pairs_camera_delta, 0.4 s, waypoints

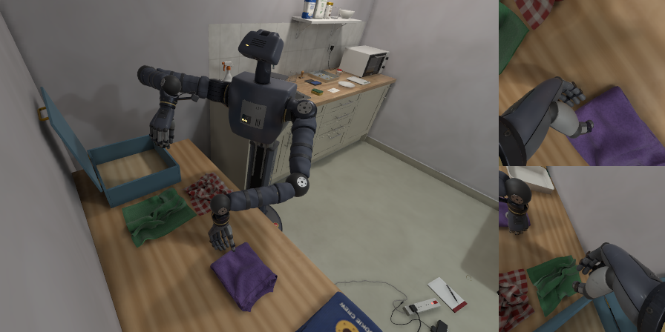R -320 -91 937, -8 78 62, -19 60 -78, 21, tips 15 29 125, 21 64 126, 4 64 125, -13 65 122, -28 67 110. L -80 323 941, 33 94 10, 52 -10 -85, 44, tips 15 -17 124, 21 -76 125, 4 -76 125, -12 -76 122, -27 -79 109. Base. Camera 1690, 9 -78 -62

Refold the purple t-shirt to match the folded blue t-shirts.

R: position x=+0 y=+0 z=+0 grip=+1 thumb thumb_x=+0 thumb_y=-1 thumb_z=-1 index index_x=+0 index_y=+1 index_z=+0 ring ring_x=+0 ring_y=+0 ring_z=+0 little little_x=+0 little_y=+0 little_z=+0 | L: position x=+2 y=+16 z=+7 rotation rx=+0.0 ry=-0.1 rz=+0.2 grip=+1 thumb thumb_x=+0 thumb_y=+0 thumb_z=+0 index index_x=+0 index_y=+0 index_z=+0 middle middle_x=+0 middle_y=+0 middle_z=+0 ring ring_x=+0 ring_y=+0 ring_z=+0 little little_x=+0 little_y=+0 little_z=+0 | base forward=+0 left=+0 turn_left=+0.0
